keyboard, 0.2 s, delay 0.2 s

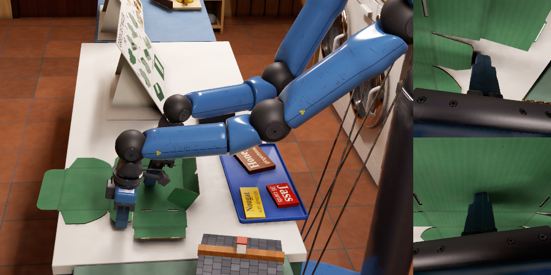R -119 999 1428, -32 94 -12, 35 0 -94, 0. L -173 988 1233, -14 99 1, 6 2 -100, 0. Base. Camera 1017, 2 51 86, 100 -3 0

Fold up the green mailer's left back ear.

L> a1 r12 w9
